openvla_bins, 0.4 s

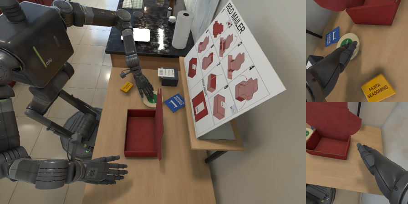R -209 244 634, -18 14 97, 94 31 13, 29, tips 55 104 74, 27 144 97, 4 153 102, -18 145 98, -39 120 88. L -100 -79 1042, -28 41 87, -77 -64 5, 32, tips 56 -104 74, 27 -144 97, 1 -158 96, -18 -144 98, -40 -122 85. Base. Camera 1647, 7 -56 -82

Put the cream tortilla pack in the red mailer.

123 118 132 145 135 169 80 128 128 128 128 128 128 128 128 128 128 128 128 128 128 128 72 140 115 127 128 127 78 128 128 128 128 127 128 129 129 129 128 128 128 128 128 128 128 128 128
